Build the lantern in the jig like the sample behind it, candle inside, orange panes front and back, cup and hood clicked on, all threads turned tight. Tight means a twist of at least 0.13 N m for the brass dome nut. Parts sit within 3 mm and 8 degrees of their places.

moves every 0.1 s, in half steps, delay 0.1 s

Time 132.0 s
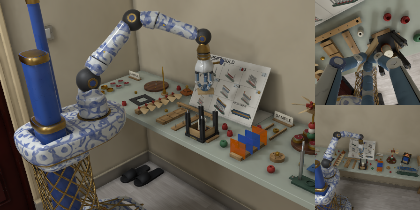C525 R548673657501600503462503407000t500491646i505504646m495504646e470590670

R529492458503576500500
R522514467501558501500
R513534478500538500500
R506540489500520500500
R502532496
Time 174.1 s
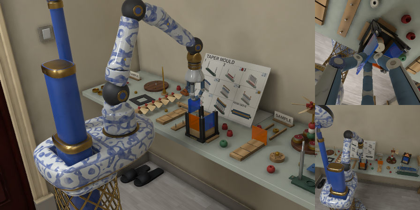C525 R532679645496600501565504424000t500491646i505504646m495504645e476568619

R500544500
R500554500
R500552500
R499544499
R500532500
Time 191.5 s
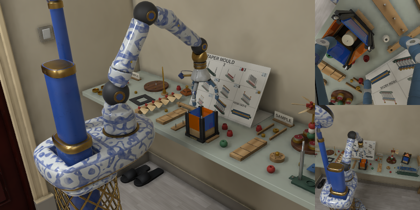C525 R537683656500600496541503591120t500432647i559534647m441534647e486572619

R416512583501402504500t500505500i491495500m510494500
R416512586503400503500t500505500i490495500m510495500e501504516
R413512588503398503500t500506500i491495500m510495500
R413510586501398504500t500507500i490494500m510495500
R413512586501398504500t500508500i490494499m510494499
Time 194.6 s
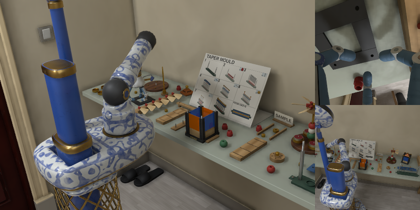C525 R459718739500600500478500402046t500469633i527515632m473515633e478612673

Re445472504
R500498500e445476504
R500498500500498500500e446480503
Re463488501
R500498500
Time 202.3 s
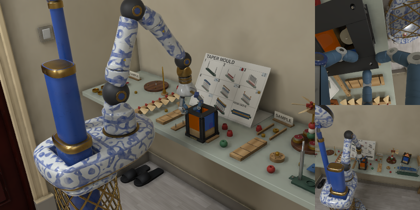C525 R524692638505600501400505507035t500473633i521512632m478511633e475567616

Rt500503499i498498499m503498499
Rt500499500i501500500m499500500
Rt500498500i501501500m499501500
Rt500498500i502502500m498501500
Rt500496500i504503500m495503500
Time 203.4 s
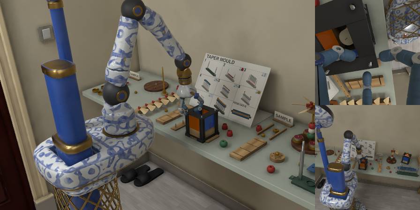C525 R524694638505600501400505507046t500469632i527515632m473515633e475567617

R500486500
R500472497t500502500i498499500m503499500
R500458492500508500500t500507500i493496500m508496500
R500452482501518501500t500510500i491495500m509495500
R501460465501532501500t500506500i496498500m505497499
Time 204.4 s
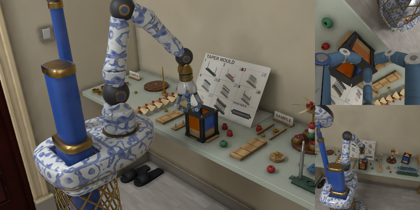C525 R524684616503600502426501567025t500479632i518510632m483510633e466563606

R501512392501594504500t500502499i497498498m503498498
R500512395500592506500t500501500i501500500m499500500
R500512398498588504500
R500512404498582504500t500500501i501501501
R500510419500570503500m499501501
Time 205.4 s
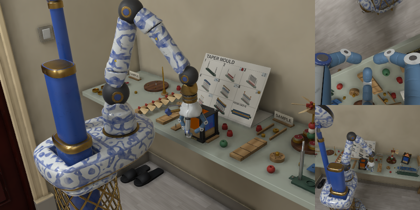C525 R523689579500600501533499594024t500480633i517510632m483510633e474565602

hold
hold
B500497500
B501488500
B503475500
B505463500
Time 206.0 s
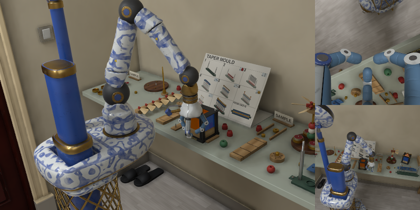C525 R525688577500600501533499594024t500480633i517510632m483510633e478565598

B506455500
B506451500
B506451500
B506454500
B505462500
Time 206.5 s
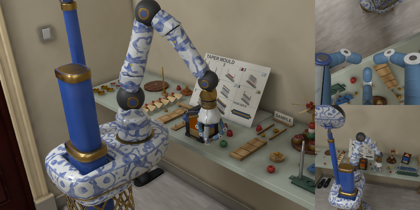C525 R543689560500600501533499594024t500480633i517510632m483510633e496565581

B503472500
B502486500
hold
hold
hold
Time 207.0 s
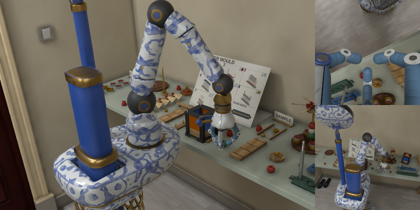C525 R551689553500600501533499595024t500480633i517510632m483510633e502565576

hold
hold
R501500501
R514498501
R531496505
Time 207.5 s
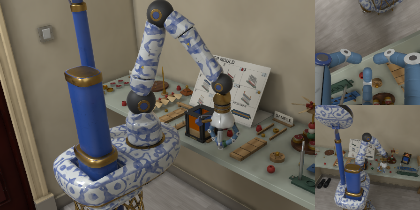C525 R551689553500600501533499594024t500480633i517510632m483510633e503566577

R552494507
R573492510
R596490514
R614488517
R622486517
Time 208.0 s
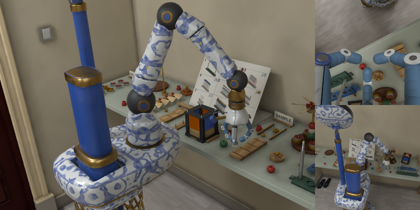C525 R570687555499600501533499594024t500480633i517510632m483510633e516571580

R625486517
R626486519
R626486519
R627486516
R625488517
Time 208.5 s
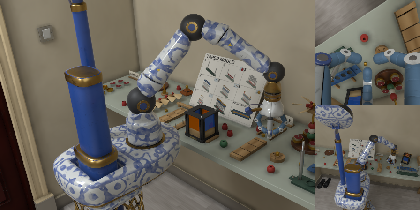C525 R603683559498600501533500594024t500480633i517510632m483510633e537587582

R610498515
R591514512
R566540508
R545564505
R524588503e528554504
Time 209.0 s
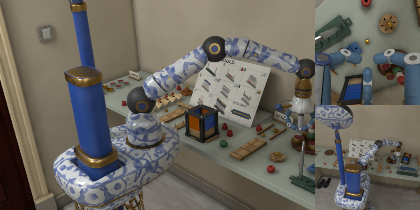C525 R627687562498600501533500594024t500480633i517510632m483510633e552607579

R508602500
R500600500
R500582497
R500560500
R500538500
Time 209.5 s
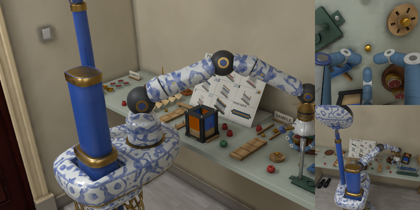C525 R629711561499600501533499594024t500480633i517510632m483510633e557618579

R500518500
hold
hold
hold
R501504501500506500500
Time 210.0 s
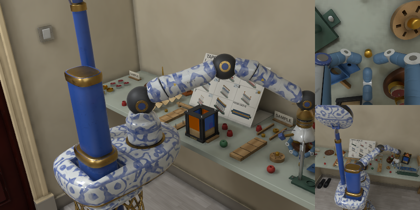C525 R629715562500600501533499594024t500480633i517510632m483510633e557619579

R503508503500512500500
R503510503500512500500
R504506502500512497500
R501504501
R500500500500502500500
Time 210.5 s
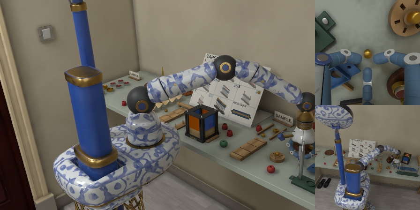C525 R630717562501600501542499591024t500480633i517510632m483510633e558621580

hold
R500500500
R500502500
R500510500
R500518500
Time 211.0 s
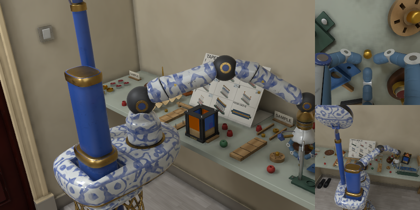C525 R630718562500600501542499591024t500480633i517510632m483510633e558621580

R500526500
R500528500
R500524500
R500516500
R500508500
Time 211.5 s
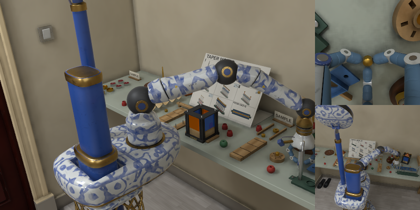C525 R630724562500600501542499591024t500480633i517510632m483510633e559625579

hold
hold
Rt500505500i496497500m504497500
hold
Rt500505500i496497500m505497500
Rt500504500i496498500m505498500
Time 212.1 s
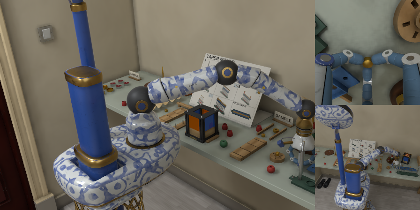C525 R630724562500600501542499591015t500485633i514508633m486508633e559625579

Rt500501499i498499499m502499499
Rt500503497i494497496m506497495
Rt500506495i490494492m510494492
Rt500507495i490494492m510494492
hold
Ri491495494
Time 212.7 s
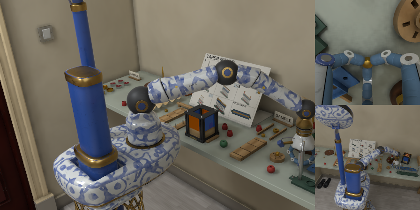C525 R630724562500600501542499591013t500486632i513507632m487507632e559625579

hold
hold
R500484500
R500466500
R500442500
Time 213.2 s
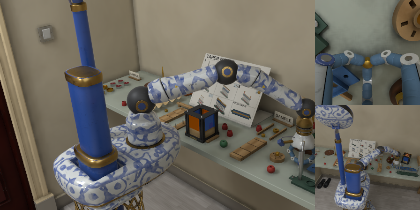C525 R630721562500600501542499591013t500486632i513507632m487507632e559623580

R500420500
R500396500
R500378500e478448506
R500370500
R499368501
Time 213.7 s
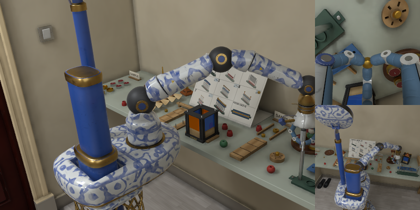C525 R630693562501600501542499591013t500486632i513507632m487507632e553610580

R496374501500498503500
R491386502500494503500
R480412510500486500500
R465440521500476500500
R443470535499462501500
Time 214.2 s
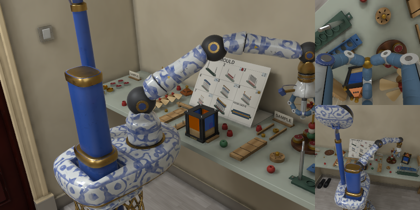C525 R626667565501600501532499595013t500486632i513507632m487507632e546598581

R425498548499450501500
R406514557500438500500
R394522562500430500500
R388526567500426503500e418438516
R387528568500426503500e423448512
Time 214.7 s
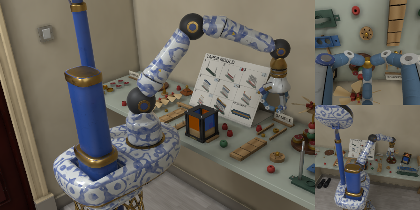C525 R601670580501600501475499597013t500486632i513507632m487507632e526578587

R388528567500426503500
R387526566500424503500
R388526567499426501500
R387528568499426501500
R387528568500426503500
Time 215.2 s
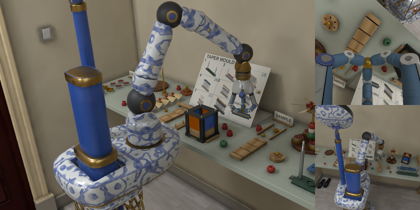C525 R572678599500600500419500559013t500486632i513507632m487507632e507568587

R388526567501426501500
R393526566501428501500
R397524562501432501500
R413520553501442501500
R430516541501454501500
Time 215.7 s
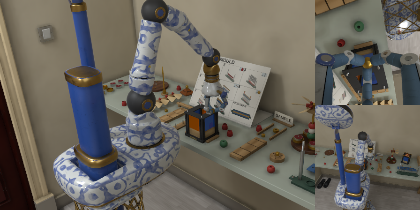C525 R545684616500600500400500499013t500486632i513507632m487507632e495564587

R450512531500468503500
R468508521500480503500
R485504510501490501500
hold
hold
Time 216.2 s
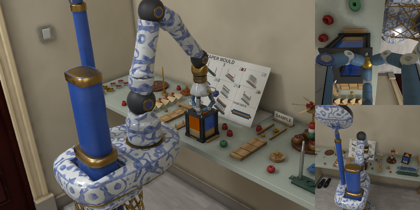C525 R537686621499600500402499481013t500486632i513507632m487507632e494564587

hold
R500508500500490500500
R501516501499480501500
R503518503499476501500
R503516503500478500500
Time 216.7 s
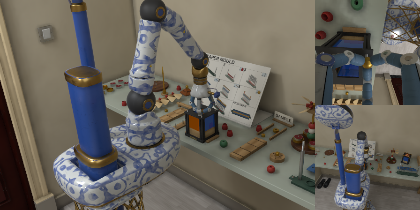C525 R538689621499600500405499470013t500486632i513507632m487507632e496565589

R499510501500486500500
R500504500
hold
hold
R500502500
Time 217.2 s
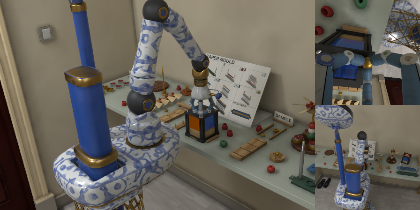C525 R538690622498600500407498464013t500486632i513507632m487507632e498565590

R500506500
R500510500
R500510500
hold
hold
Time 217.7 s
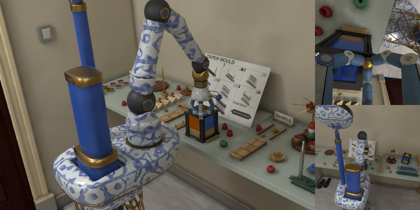C525 R538692622498600500407498465013t500486631i513507631m487507632e499566590

R500500500500546500500
R500500500499594499500
R500500500499614499500i490495493m508494494
R500500500500614500500
R500500500500614500500
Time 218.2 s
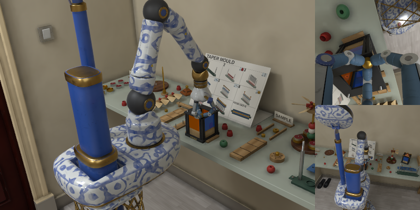C525 R538692622499600500407499538013t500486631i513507631m487507632e498566592

R500500500499616501500
R500500500499616501500
R500500500500616500500
R500500500499616499500
R500500500499616499500e491502516
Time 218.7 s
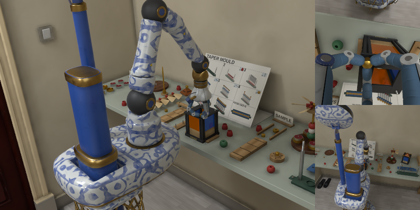C525 R538692622499600500488500599013t500486631i513507631m487506632e496566594

R500500500500614500500
R500500500500614500500
R501500499499616501500
R500500500499616501500
R500500500499614499500
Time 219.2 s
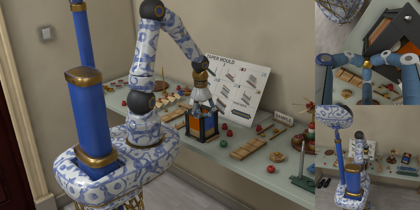C525 R538692622498600500581502559013t500486632i513507631m487506632e494566597

R500500500499614499500
R500500500500616500500
R500500500500616500500
R500500500499616499500
R500500500499616499500e483506520
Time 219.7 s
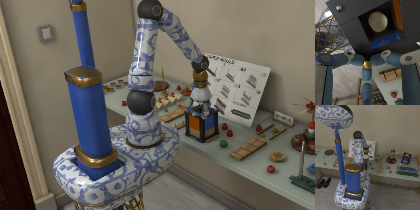C525 R538692622499600500591501459013t500486632i512507631m487506632e492567601

R500500500500616500500
R500500500500614500500
R500500500499614499500
R500500500499614499500
R500500500500614500500
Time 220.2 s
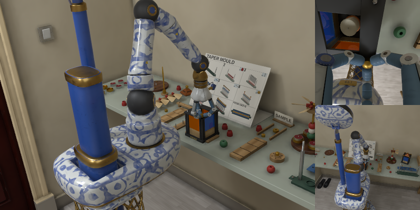C525 R538692622499600500509500400013t500486631i512507631m487506632e487568606

R500500500500616500500e477512534
R500500500499616499500
R500500500499614499500
R500500500500614500500
R500500500499608501500
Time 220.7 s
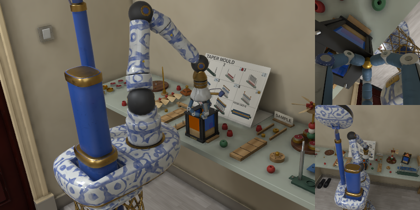C525 R538692622499600500417499444013t500486632i512507631m487506632e481572616

R500500500499568501500
R500500500499526499500
hold
hold
Rt500504498i493496496m507496496
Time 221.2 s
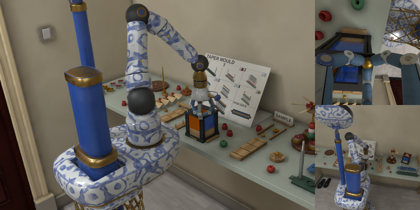C525 R538692622499600499404499472013t500485632i513507631m487506632e479574620

Rt500501500i497499499m503499499
Rt500499500i501500500m499500500
Rt500499500i501501500m499500500
Rt500498499i501501499m498501499
Rt500498500i502501500
Rt500497500i502501500m498501500
Rt500498500
R500500500501492501500i501501500m498501500
R500500500501454501500t500499501i501501501m499501501
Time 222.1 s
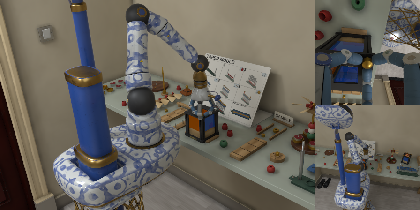C525 R538693622499600500405499469021t500481632i516509632m484508632e479574619

R500498500500412500500i501501501m499501501
R501498499500388500500
R500498500500384500500m500501500
R500498500501384501500m500501500
R500498500501384501500
